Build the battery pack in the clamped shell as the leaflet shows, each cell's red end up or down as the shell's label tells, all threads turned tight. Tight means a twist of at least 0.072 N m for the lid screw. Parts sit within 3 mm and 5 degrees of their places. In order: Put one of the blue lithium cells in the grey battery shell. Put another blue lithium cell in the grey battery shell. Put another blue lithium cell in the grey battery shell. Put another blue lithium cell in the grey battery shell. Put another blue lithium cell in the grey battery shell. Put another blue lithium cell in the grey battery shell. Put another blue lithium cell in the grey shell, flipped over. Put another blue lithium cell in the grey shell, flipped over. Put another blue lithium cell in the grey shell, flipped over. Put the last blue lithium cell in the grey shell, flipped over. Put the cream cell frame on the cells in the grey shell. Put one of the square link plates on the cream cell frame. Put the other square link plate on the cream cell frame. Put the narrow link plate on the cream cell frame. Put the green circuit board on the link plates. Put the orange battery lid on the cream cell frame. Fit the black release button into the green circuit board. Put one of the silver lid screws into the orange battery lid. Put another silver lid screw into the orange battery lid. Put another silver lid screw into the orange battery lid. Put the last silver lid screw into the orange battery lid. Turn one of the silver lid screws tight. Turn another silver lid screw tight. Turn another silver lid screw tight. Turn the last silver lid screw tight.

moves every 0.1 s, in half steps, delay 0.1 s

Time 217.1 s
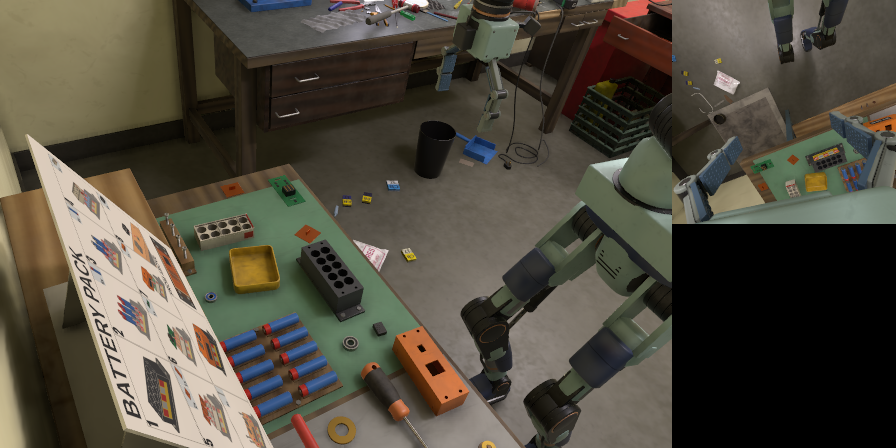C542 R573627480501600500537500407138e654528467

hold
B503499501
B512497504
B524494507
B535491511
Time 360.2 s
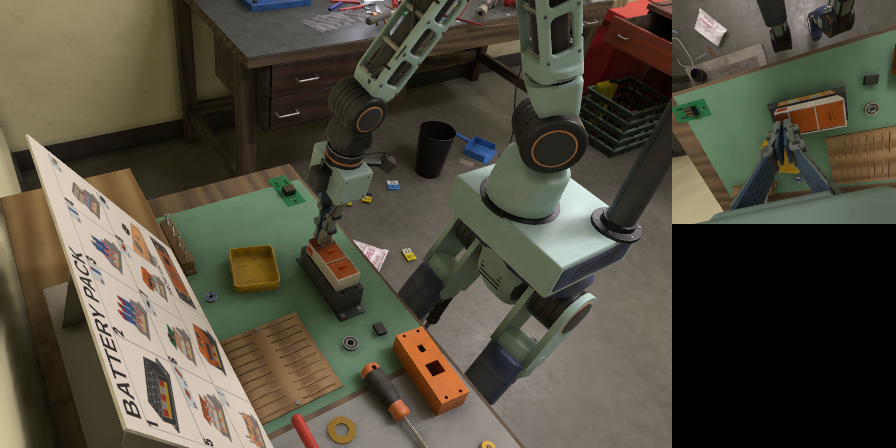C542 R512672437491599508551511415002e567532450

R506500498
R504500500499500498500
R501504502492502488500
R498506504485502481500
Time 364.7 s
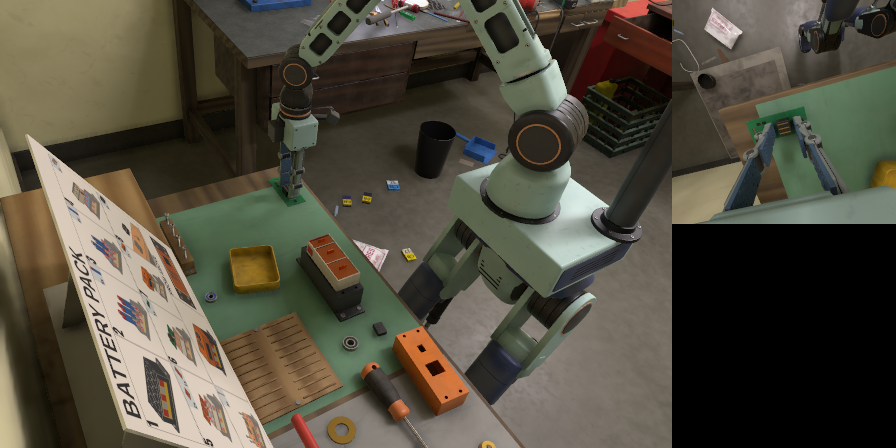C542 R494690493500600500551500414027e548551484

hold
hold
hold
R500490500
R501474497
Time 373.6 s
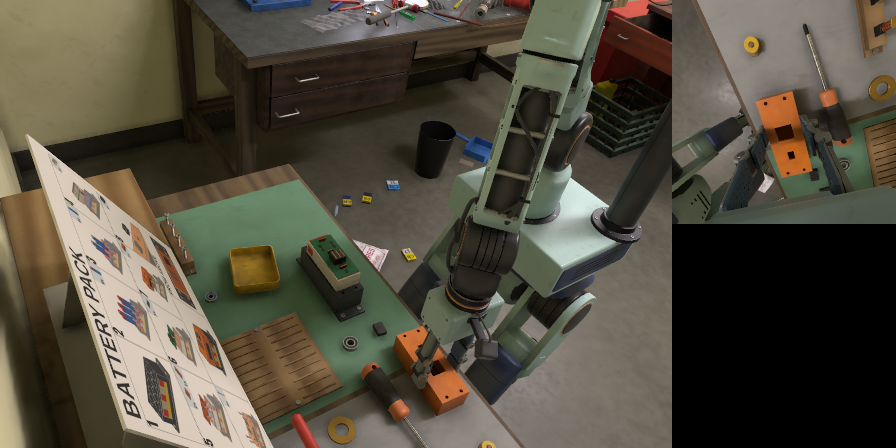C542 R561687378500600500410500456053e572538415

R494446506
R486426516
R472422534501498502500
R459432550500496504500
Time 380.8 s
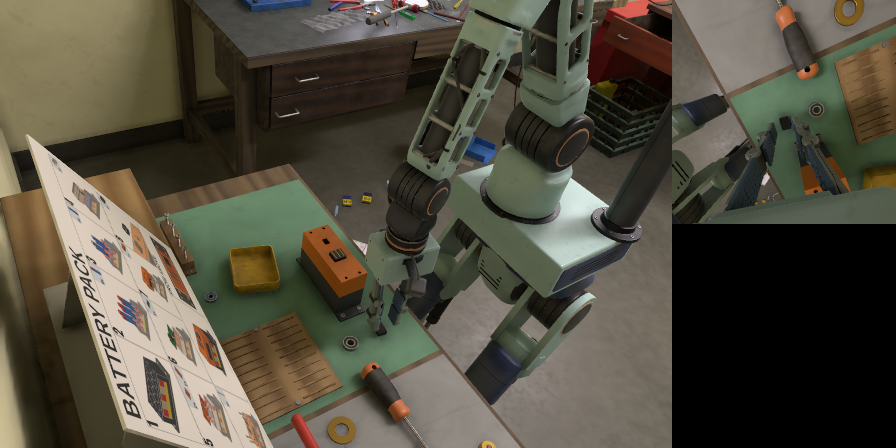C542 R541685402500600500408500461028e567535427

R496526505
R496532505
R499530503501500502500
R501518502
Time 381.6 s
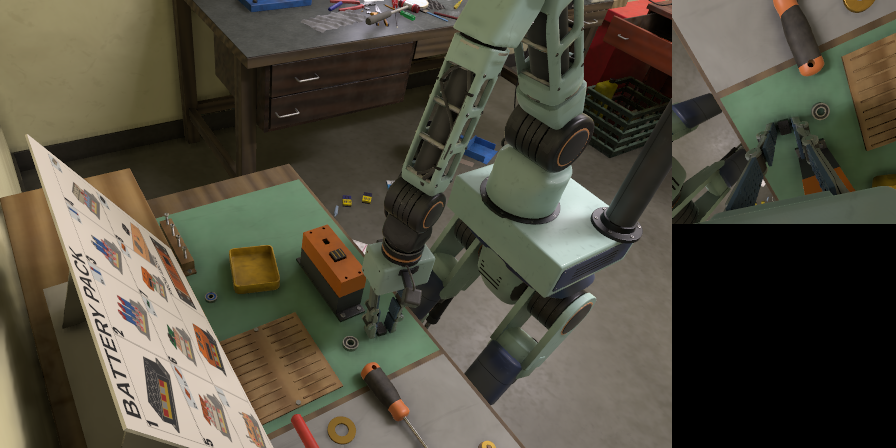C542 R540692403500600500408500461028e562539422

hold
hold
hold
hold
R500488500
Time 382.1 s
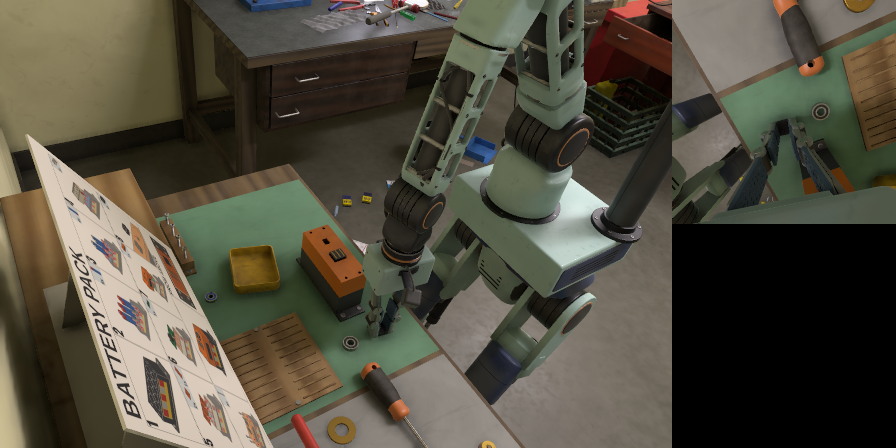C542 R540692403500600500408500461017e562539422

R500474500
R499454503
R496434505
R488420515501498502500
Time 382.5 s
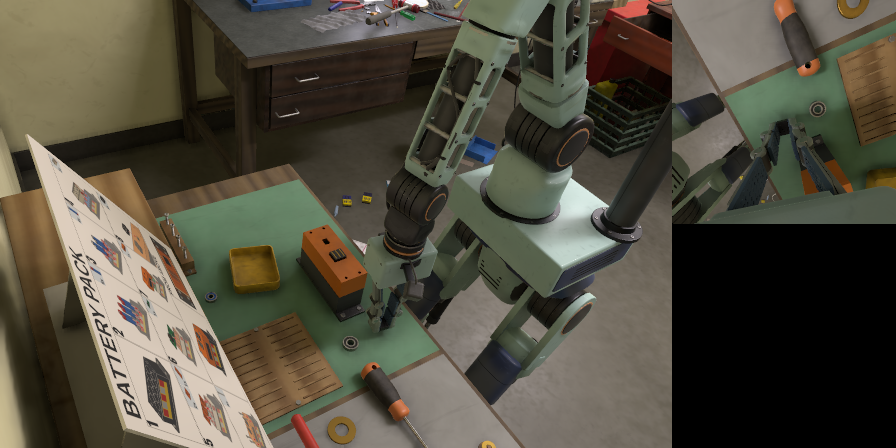C542 R540684403499600500408499461017e570534429

R477416527500496504500
R463424543500494504500
R453436556502492506500
R445456566504492510500
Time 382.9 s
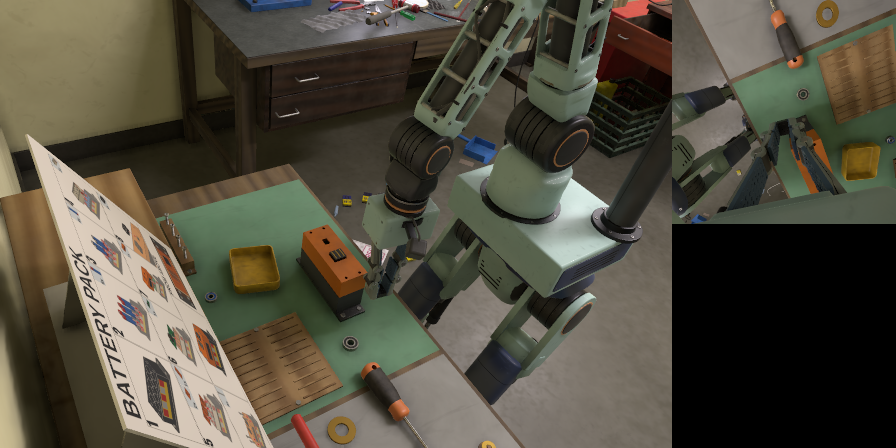C542 R534668410496600500409496458017e583528440

R442470573505492511500
R439478575505490511500
R440484574504490510500
R448502564504492510500
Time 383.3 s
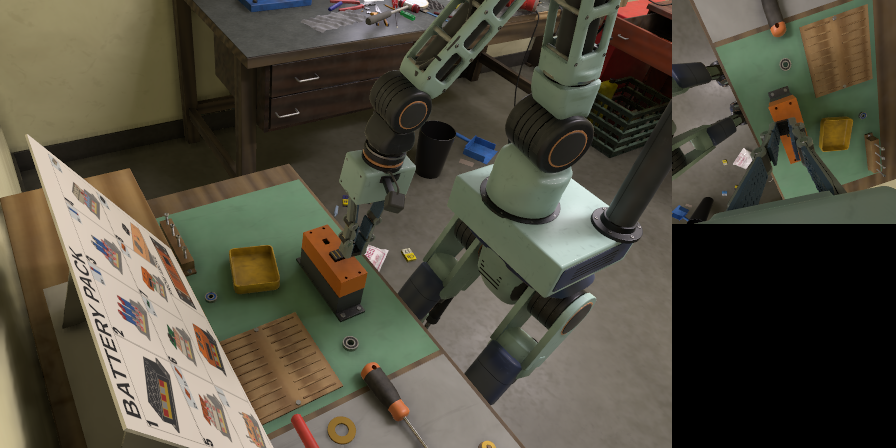C542 R522661425489599501413491451017e585527445

R460522549503494508500
R478530526503496505500
R492526510
R501516502
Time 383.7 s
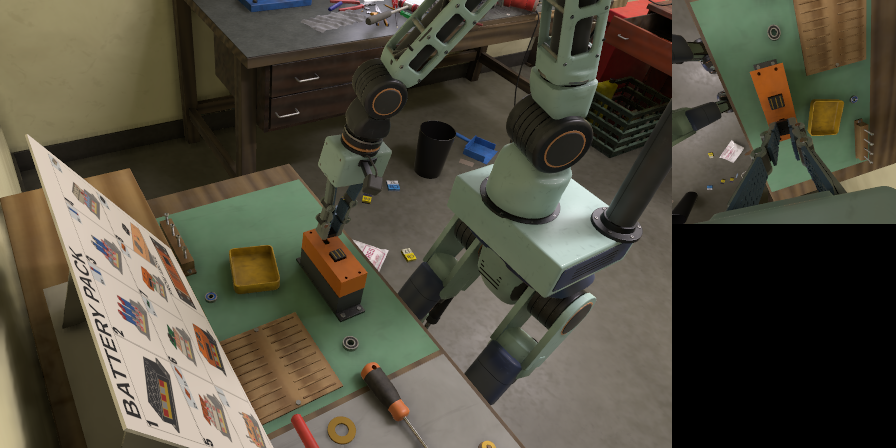C542 R515665433485599501415488448017e580528445

hold
hold
hold
R499504498
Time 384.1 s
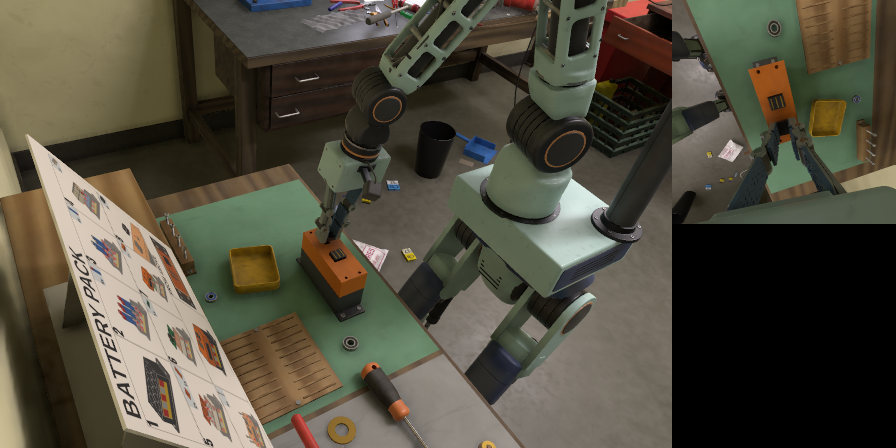C542 R515667434485599502416488448017e578529444

R499508498497500499500
R498508501
R501508502
hold
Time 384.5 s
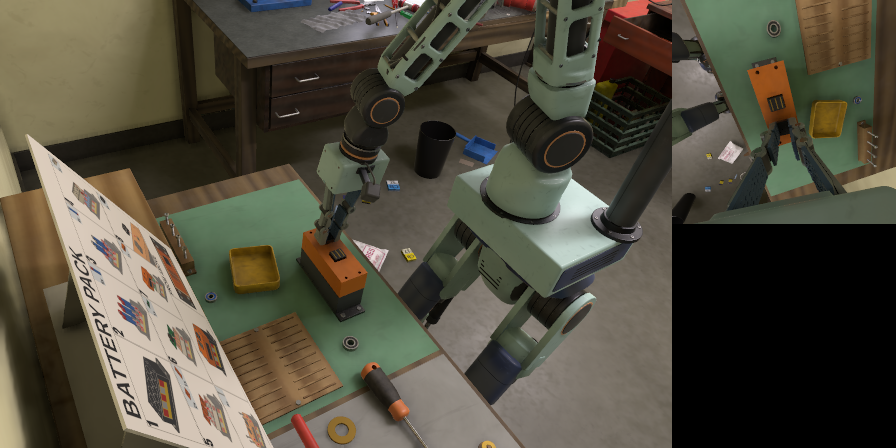C542 R515668434485599501416487448017e577529444

R503502498
R506500498
R506500498499500498500
R502500499498500489500
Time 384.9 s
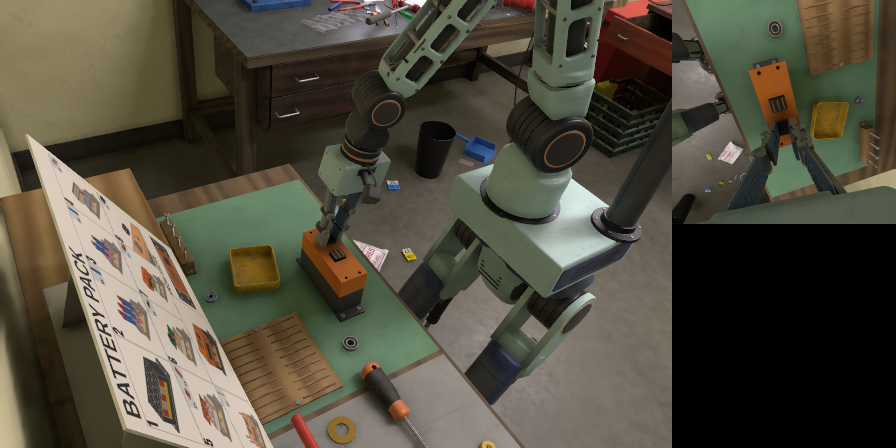C542 R516669433485599501416488448017e577529444

R497502499498500482500
R496506500498500478500
R496506500497500481500e459514507
R494506502500500488500
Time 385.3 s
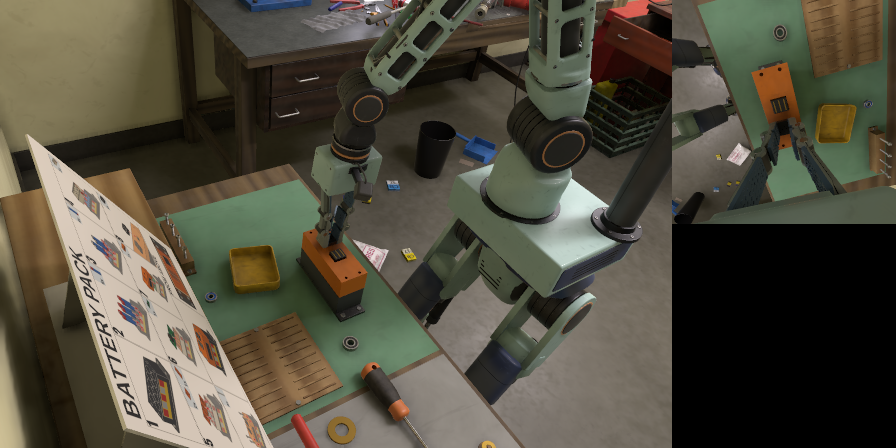C542 R515669433496600500415497448017e572531444

R494510502
R496512500
R496514500
R496510500
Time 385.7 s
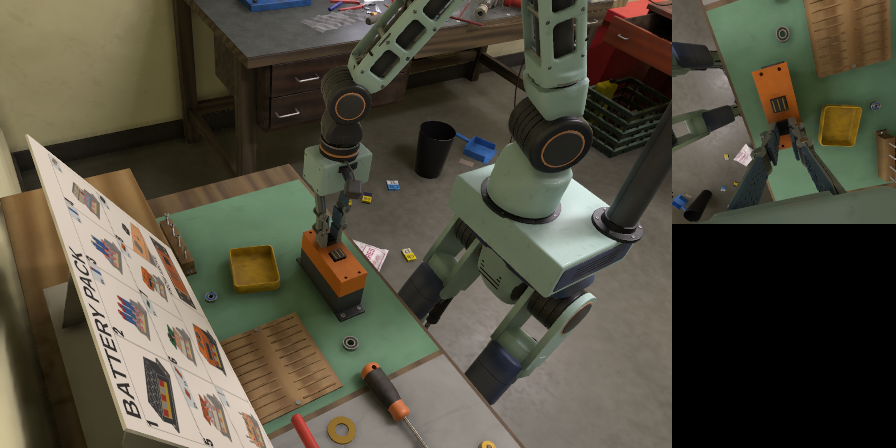C542 R515669433502600500415501448017e568532445

R496504500
R496500500
R497496502
R498494501
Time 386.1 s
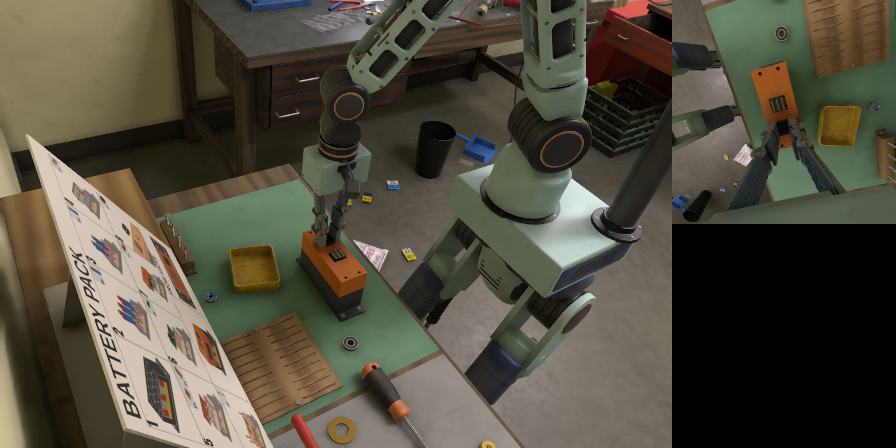C542 R514669434501600500415501448017e568532445

R500496500
hold
hold
R500498500500500504500
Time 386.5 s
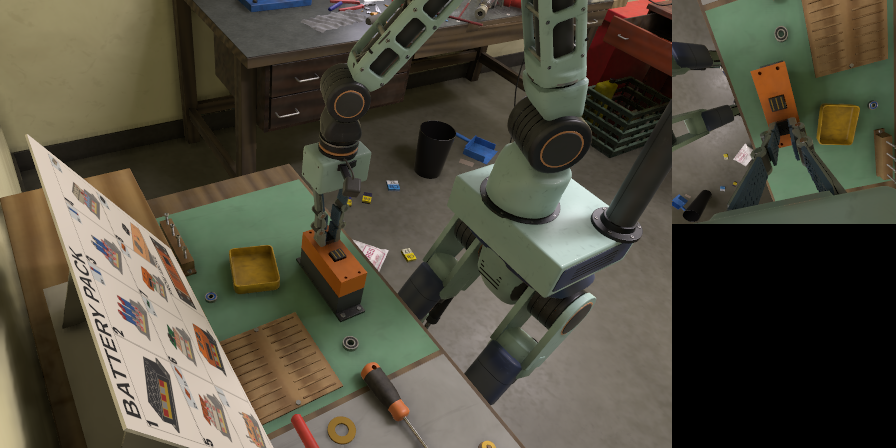C542 R514668434501600500415501448017e569532445

R502498499501500509500
R502494499504500517500
R503494501504500521500
R503494501505500518500
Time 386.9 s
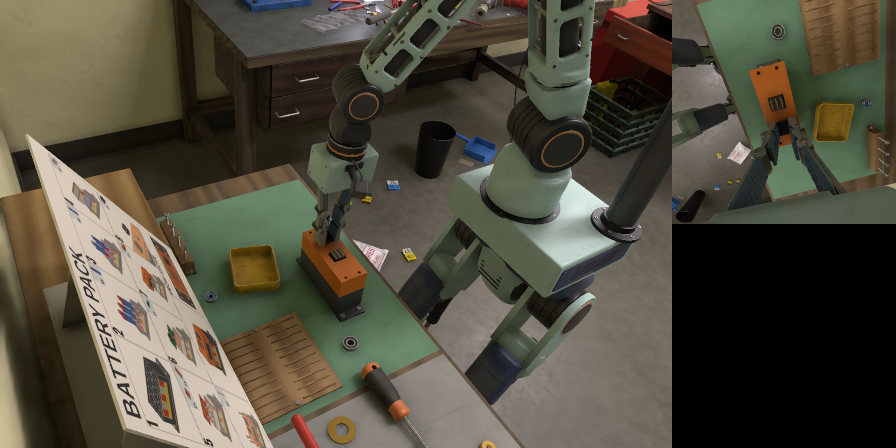C542 R514667434490600501415492448017e575530444

R502496499503500512500
R499498498502500506500
hold
hold
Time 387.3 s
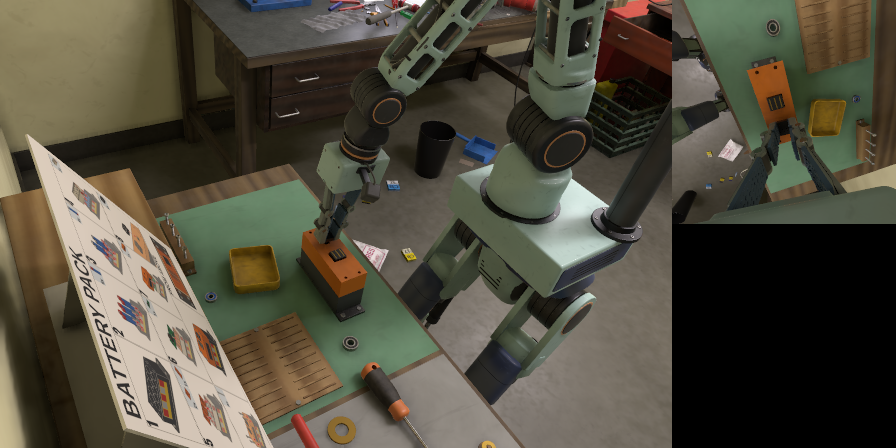C542 R514667434484599503416488448017e578529444

R501504502
R501508502
R501508502497500499500
R501508502
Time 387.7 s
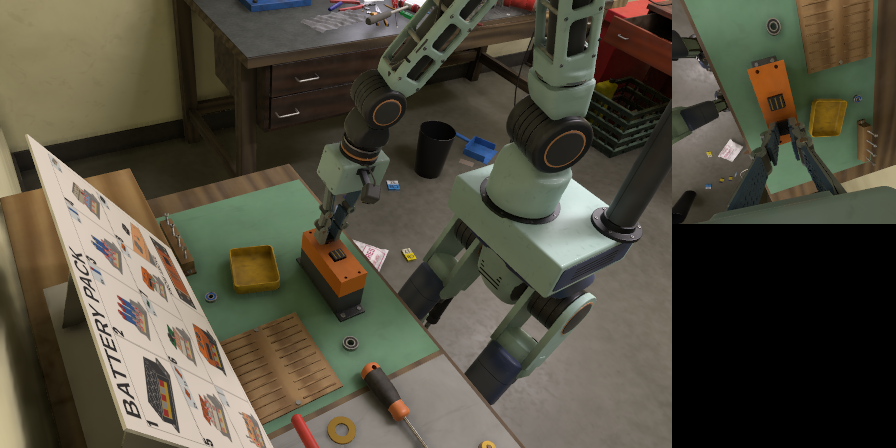C542 R514668434484599502416488448017e577529444

R503504501
R503502498
R505500497
R504500500501500497500
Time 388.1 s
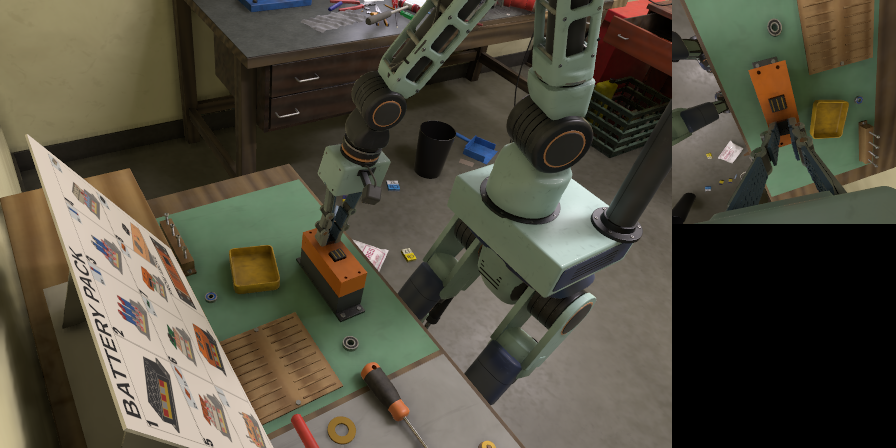C542 R515669434485599502415488448017e577529444

R503502501499500491500
R498504501498500482500
R496506500498500478500
R493506500497500481500
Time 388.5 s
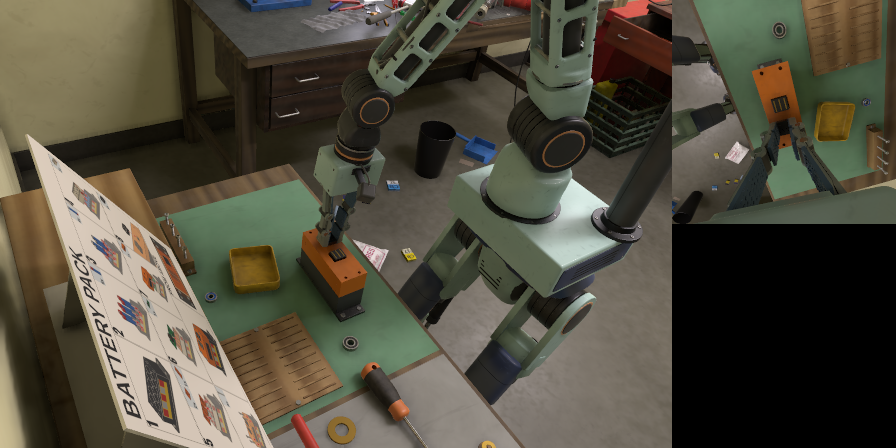C542 R515669434496600501415497448017e571531444

R493508500498500489500
R494510502501500497500
R497514502
hold
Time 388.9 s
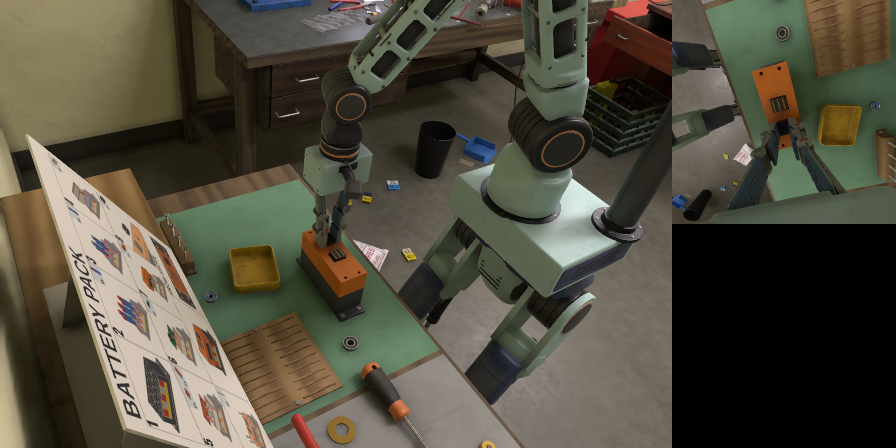C542 R515669434501600500415501448017e568532444

R495512503
R494506502
R497500502
R498496501
hold
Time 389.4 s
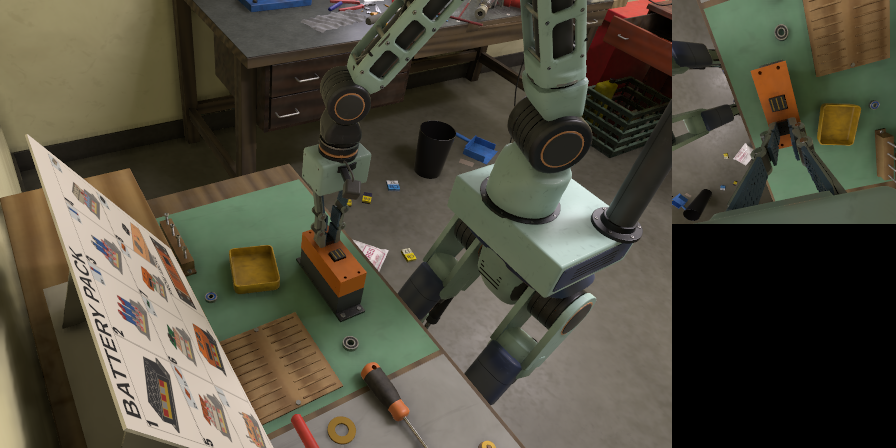C542 R514669434501600500415501448017e569532445

hold
hold
R500498500500500504500
R500496500501500509500
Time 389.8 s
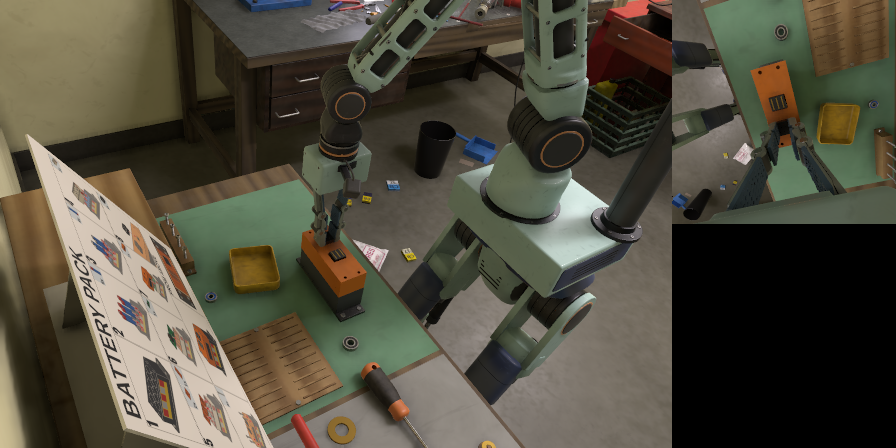C542 R514669434500600501415501448017e569532444

R502494499501500516500
R503492498501500521500
R503492498502498518500
R502496499500498512500
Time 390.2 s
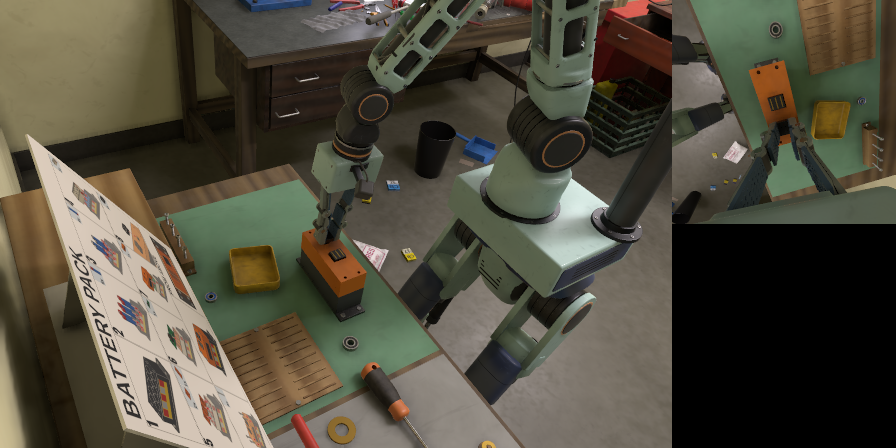C542 R514667434487599501416489447017e577529445

R500500500500500504500
hold
R500500500
hold
